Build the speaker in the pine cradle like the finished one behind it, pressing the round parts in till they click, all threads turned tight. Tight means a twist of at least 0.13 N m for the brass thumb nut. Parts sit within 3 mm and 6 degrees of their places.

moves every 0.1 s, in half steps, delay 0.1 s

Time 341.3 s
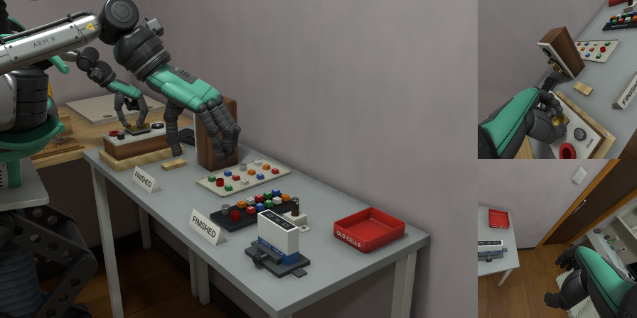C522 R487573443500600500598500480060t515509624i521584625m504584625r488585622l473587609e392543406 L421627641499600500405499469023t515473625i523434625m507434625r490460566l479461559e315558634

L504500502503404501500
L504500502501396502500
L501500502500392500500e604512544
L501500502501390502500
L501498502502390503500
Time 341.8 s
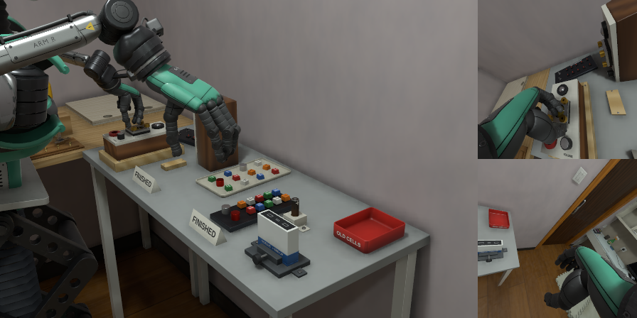C522 R487573443500600500598500480060t515509624i521584625m504584625r488585622l473587609e392543406 L422627641501600499465499406023t515472625i523434625m507434625r490460566l479461559e331560642

L500502500501390504500e616510519
L503500501499390503500
L503498501499390503500
L502498499499418503500e559504499
L499500498499462503500
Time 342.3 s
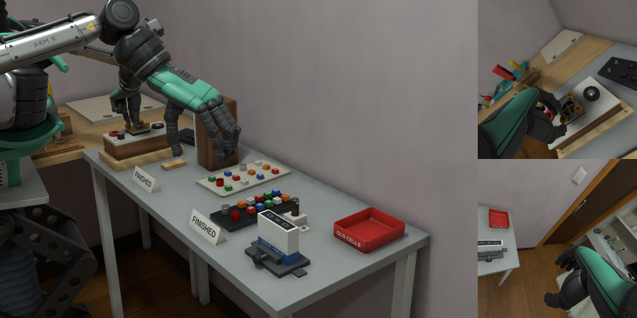C522 R488573443500600500598500480060t515509624i521584625m504584625r488585622l473587609e392543406 L422627641502600500560499420023t515472625i523434625m507434625r490460566l479461559e357563646

hold
L499500498
hold
L501504502
L501510502
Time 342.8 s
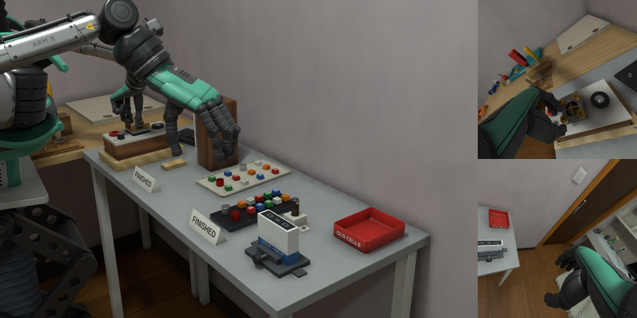C522 R487573443500600500598500480060t515509624i521584625m504584625r488585622l473587609e392543406 L422626641500600500573500432023t515472625i523434625m507434625r490460566l479461559e361563646

L500514500
L500516500t500498499
L500514500t500494499i500504500m500504500
hold
L498500501t500496500i500504500
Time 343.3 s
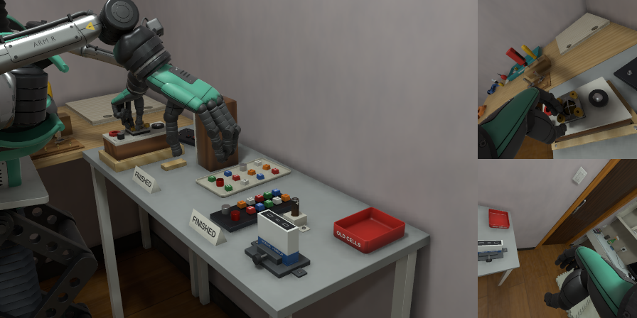C522 R487573443500600500598500480060t515509624i521584625m504584625r488585622l473587609e392543406 L422630641500600500573500431021t515470624i523434625m507435625r490460566l479461559e361564646

Lt500498500i500504500m500504500
Lt500502500i500504500m500504500
Lt500502500i500504500m500504500
L500500500500526500500i500505500m500499500
L499500498500570500500i500503500
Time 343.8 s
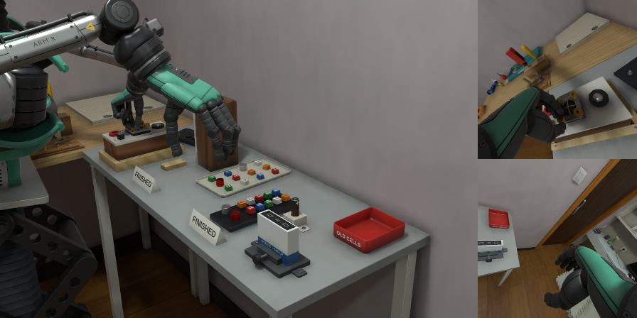C522 R487573443500600500598500480060t515509624i521584625m504584625r488585622l473587609e392543406 L422630641500600500573500431013t515469624i523441625m507440625r490460566l479461559e361564646

L499500498500600500500t500495499i500502499m500502499r500500499
L498500497500608500500t501490498i499504498m499505499r500500497l500500498
L498500497499608498500t501486496i499507497m499508497
L497500499499610498500r500500497l501500497
L497498499500610500500i498508497r500500497
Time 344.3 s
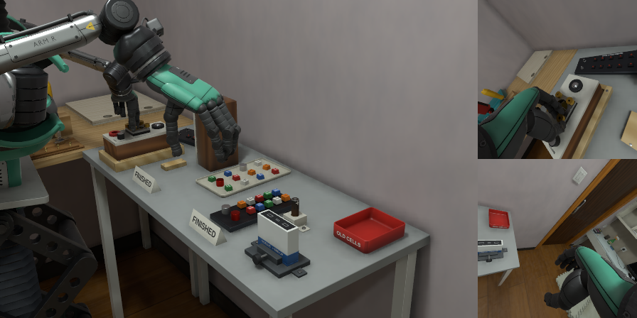C522 R487573443500600500598500480060t515509624i521584625m504584625r488585622l473587609e392543406 L422630641500600500499500400009t516466624i524441625m506442625r490460564l479461558e343562645

L499498498500610500500l501499498
L499498498499606498500t499489497m500506498r500500497l500500498e411488456
L499498498498600497500l500500498
L497500499499594498500t499490497i499509497r499500497l500500498
L497498499499584498500
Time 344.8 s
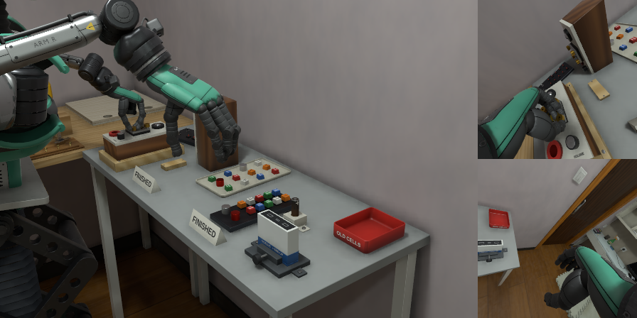C522 R487573444500600500598500480060t515509624i521584625m504584625r488585622l473587609e392543406 L422630641499600500416499445008t516465624i523441625m506442625r491460560l479461554e319559636

L497498499499578498500r500499497l500499498
L499500498497576499500
L499500498497576499500
L499498498497578499500i498507498m500507497r499499499l500499499
L499498498497586499500
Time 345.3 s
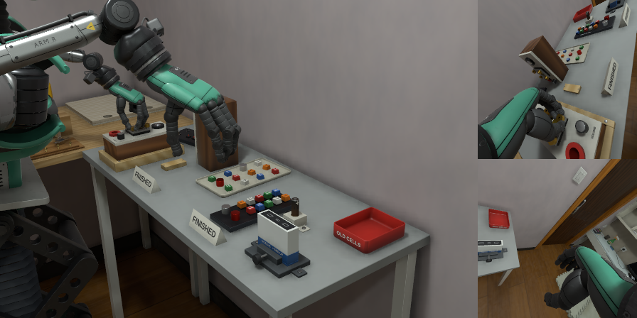C522 R488573443500600500598500480060t515509624i521584625m504584625r488585622l473587609e392543406 L422630642499600501401499515008t515465624i524442625m506442625r491459557l479460552e318558636

L499498498497598499500
L499498498497608499500r500498499
L499498498499610498500e590508534
L500500500500610500500
L500498500500610500500
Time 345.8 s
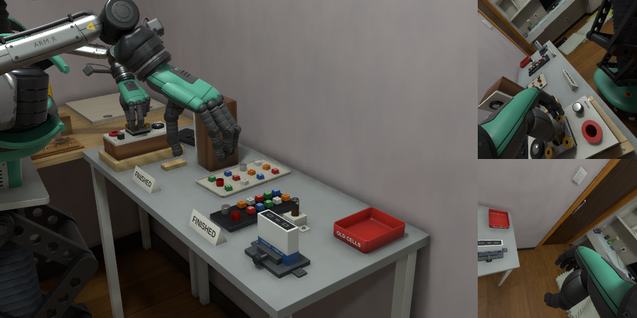C522 R488573444500600500598500480060t515509624i521584625m504584625r488585622l473587609e392543406 L422631642500600500451500587009t514466624i523443625m506442625r490457556l478459551e335561643

L499498498500608500500i499505498
L499500498500608500500t501488496i499506498e587502507
L499500498501608502500
L500498500503608501500i499505498m500505498
L500498500501582502500t500494498i499502499m500502499
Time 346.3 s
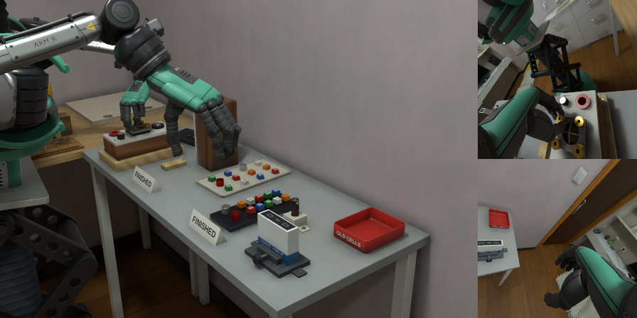C522 R488573444500600500598500480060t515509624i521584625m504584625r488585622l473587609e392543406 L422631641500600500547500588009t515467624i523443625m506443624r490457556l478459551e358562646

L499498498501540502500t499500500i499500500m500500499
Lt499501500i500499500m500499500
Lt499502500i500499500m500498500
L500500500t499502500i500498500m500497500
Lt500503500i500497500m500496500
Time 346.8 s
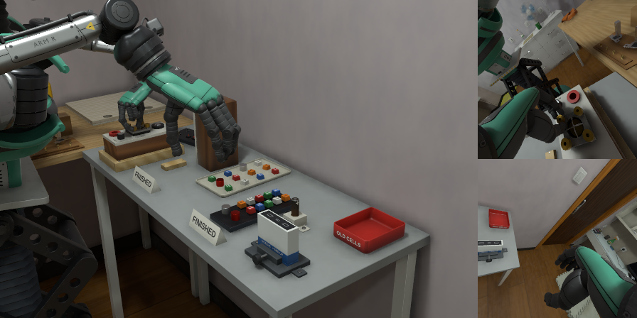C522 R487573443500600500598500480060t515509624i521584625m504584625r488585622l473587609e392543406 L422630641500600500576500565012t515469624i523442625m506442625r490457556l478459551e364562646

Lt500504500i500493500m500493501r500500503l501502502
Lt500502500r500502506l500502505
L498498501r500501504l501502505
L498486501r500502505l500501503e500488500
L500476500500496500500r500501504l500500502
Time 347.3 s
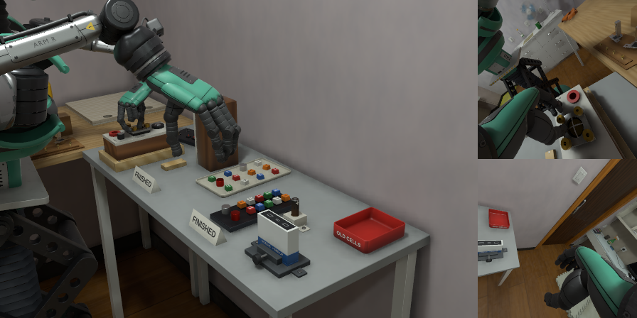C522 R487573443500600500598500480060t515509624i521584625m504584625r488585622l473587609e392543406 L422630641500600500576500565023t515473624i523435625m506435625r490458561l478461555e364562646

L500480500500460500500r500502503l500500502
L498494501500418500500r500500502
L497498502500396500500r500500502l501500502
L497500499500392500500
L497498499500390500500
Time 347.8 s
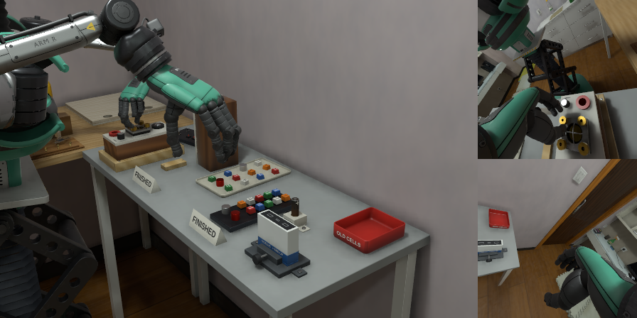C522 R488573443500600500598500480060t515509624i521584625m504584625r488585622l473587609e392542406 L422627641499600500536500593023t515473624i523434625m506434625r490459565l479461558e355561646

L497498499499390498500l500500501
L497498499499390498500
L499498498500390500500
L499500498500390500500
L499500498502392499500e415490463
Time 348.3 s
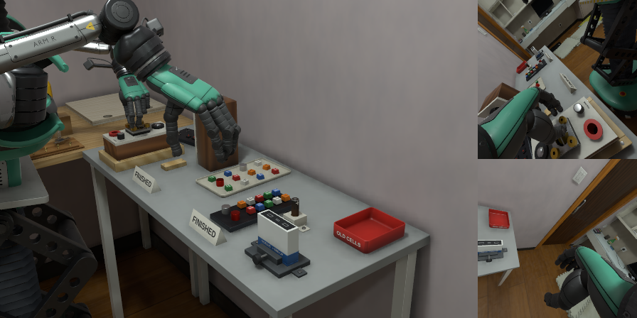C522 R487573443500600500598500480060t515509624i521584625m504584625r488585622l473587609e392542406 L421627641499600500441499581023t515473624i523434625m506434625r490459566l479461560e331560642

L499498498502400499500
L499498496502412499500e448496472
L501498497501418497500
L501500497499420498500
L501500497500422500500
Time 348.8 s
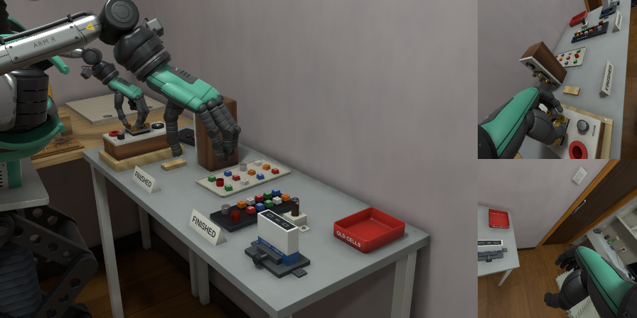C522 R487573443500600500598500480060t515509624i521584625m504584625r488585622l473587609e392543406 L421627641499600500400499506023t515473624i523434625m506434625r490459566l479461560e316558634

L502498499500420500500
L503500501500414500500
L501500502500408500500
L501500502503400501500
L501500502501394502500
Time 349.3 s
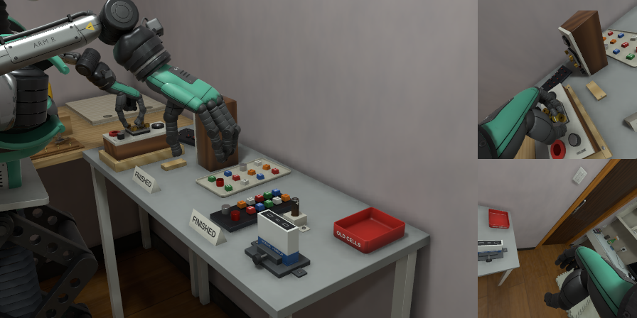C522 R487573443500600500598500480060t515509624i521584625m504584625r488585622l473587609e392543406 L421627640500600499424499436023t515473624i523434625m506434625r490459566l479461560e319558636

L503500501501390502500e612512545
L501500502502390503500
L502496503502390503500
L500502500499390503500
L503500501499390503500
